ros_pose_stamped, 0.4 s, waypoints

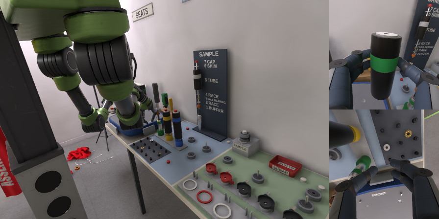R 512 245 157, 0 0 -100, -95 32 0, 24, tips 0 -21 146, 12 20 147, -12 20 147. L 605 401 319, 93 -38 0, -38 -93 0, 41, tips 0 29 145, 12 -29 146, -12 -29 146. Base. Camera -128 -654 624, 62 71 -34, 72 -69 -12
right_pose: {position: {x: 0.5117, y: 0.2452, z: 0.1565}, orientation: {x: -0.582, y: 0.813, z: -0.001, w: 0.001}}
right_gripper: {position: 0.0239}
right_thumb: {thumb_x: 0.0000, thumb_y: -0.0212, thumb_z: 0.1457}
right_index: {index_x: 0.0115, index_y: 0.0197, index_z: 0.1468}
right_middle: {middle_x: -0.0115, middle_y: 0.0200, middle_z: 0.1466}
left_pose: {position: {x: 0.6048, y: 0.4012, z: 0.3194}, orientation: {x: 0.694, y: -0.136, z: 0.693, w: 0.137}}
left_gripper: {position: 0.0413}
left_thumb: {thumb_x: 0.0000, thumb_y: 0.0293, thumb_z: 0.1445}
left_index: {index_x: 0.0115, index_y: -0.0291, index_z: 0.1460}
left_middle: {middle_x: -0.0115, middle_y: -0.0290, middle_z: 0.1459}
base: {forward: 0.0000, left: 0.0000, turn_left: 0.000}

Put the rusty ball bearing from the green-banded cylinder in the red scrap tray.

right_pose: {position: {x: 0.5983, y: 0.2502, z: 0.2523}, orientation: {x: -0.575, y: 0.818, z: -0.001, w: 0.000}}
right_gripper: {position: 0.0240}
right_thumb: {thumb_x: 0.0000, thumb_y: -0.0215, thumb_z: 0.1452}
right_index: {index_x: 0.0115, index_y: 0.0195, index_z: 0.1470}
right_middle: {middle_x: -0.0115, middle_y: 0.0201, middle_z: 0.1466}
left_pose: {position: {x: 0.6050, y: 0.4011, z: 0.3200}, orientation: {x: 0.694, y: -0.136, z: 0.693, w: 0.137}}
left_gripper: {position: 0.0267}
left_thumb: {thumb_x: 0.0000, thumb_y: -0.0074, thumb_z: 0.1292}
left_index: {index_x: 0.0115, index_y: 0.0050, index_z: 0.1324}
left_middle: {middle_x: -0.0115, middle_y: 0.0052, middle_z: 0.1314}
base: {forward: 0.0001, left: -0.0001, turn_left: 0.000}
